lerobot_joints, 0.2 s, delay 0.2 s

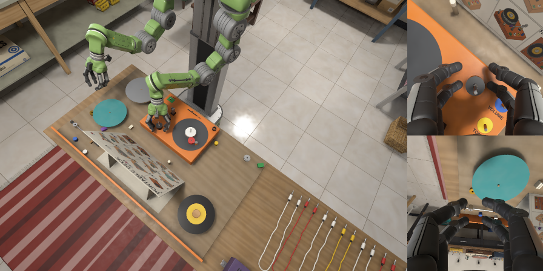R joints 0 6 48 82 125 142 25, 603 -198 186, 42 0 -91, -16 99 -7, 23, tips 18 -20 147, 18 19 147, -18 19 147, -18 -19 147. L joints -15 -10 54 76 112 130 -90, 547 162 94, 33 27 -91, 64 -77 0, 42, tips 18 29 146, 18 -29 146, -18 -30 147, -18 30 147. Torso joints 738. Base. Camera 876 588 1114, -39 -20 -90, -61 78 10
{"right_j1.pos": 0.1, "right_j2.pos": 5.7, "right_j3.pos": 47.6, "right_j4.pos": 81.6, "right_j5.pos": 125.0, "right_j6.pos": 141.8, "right_j7.pos": 24.9, "right_grip.pos": 18, "right_thumb_x.pos": 18.4, "right_thumb_y.pos": -19.6, "right_thumb_z.pos": 146.8, "right_index_x.pos": 18.4, "right_index_y.pos": 19.1, "right_index_z.pos": 146.9, "right_middle_x.pos": -18.4, "right_middle_y.pos": 19.1, "right_middle_z.pos": 146.6, "right_ring_x.pos": -18.4, "right_ring_y.pos": -19.1, "right_ring_z.pos": 146.7, "left_j1.pos": -15.1, "left_j2.pos": -9.8, "left_j3.pos": 53.7, "left_j4.pos": 76.0, "left_j5.pos": 111.8, "left_j6.pos": 130.4, "left_j7.pos": -90.3, "left_grip.pos": 34, "left_thumb_x.pos": 18.4, "left_thumb_y.pos": 29.2, "left_thumb_z.pos": 146.3, "left_index_x.pos": 18.4, "left_index_y.pos": -29.1, "left_index_z.pos": 146.4, "left_middle_x.pos": -18.4, "left_middle_y.pos": -29.9, "left_middle_z.pos": 146.7, "left_ring_x.pos": -18.4, "left_ring_y.pos": 29.6, "left_ring_z.pos": 146.5, "t1.pos": 737.9, "forward.pos": 0.0, "left.pos": 0.0, "turn_left.pos": 0.0}

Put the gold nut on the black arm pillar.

{"right_j1.pos": 0.1, "right_j2.pos": 5.7, "right_j3.pos": 47.6, "right_j4.pos": 81.6, "right_j5.pos": 125.0, "right_j6.pos": 141.8, "right_j7.pos": 24.9, "right_grip.pos": 18, "right_thumb_x.pos": 18.4, "right_thumb_y.pos": -19.7, "right_thumb_z.pos": 146.8, "right_index_x.pos": 18.4, "right_index_y.pos": 19.2, "right_index_z.pos": 146.8, "right_middle_x.pos": -18.4, "right_middle_y.pos": 19.2, "right_middle_z.pos": 146.6, "right_ring_x.pos": -18.4, "right_ring_y.pos": -19.4, "right_ring_z.pos": 146.8, "left_j1.pos": -15.2, "left_j2.pos": -9.9, "left_j3.pos": 59.6, "left_j4.pos": 74.0, "left_j5.pos": 107.2, "left_j6.pos": 136.5, "left_j7.pos": -95.8, "left_grip.pos": 34, "left_thumb_x.pos": 18.4, "left_thumb_y.pos": 29.3, "left_thumb_z.pos": 146.2, "left_index_x.pos": 18.4, "left_index_y.pos": -29.4, "left_index_z.pos": 146.4, "left_middle_x.pos": -18.4, "left_middle_y.pos": -30.4, "left_middle_z.pos": 146.9, "left_ring_x.pos": -18.4, "left_ring_y.pos": 29.6, "left_ring_z.pos": 146.4, "t1.pos": 737.9, "forward.pos": 0.0, "left.pos": 0.1, "turn_left.pos": 0.0}
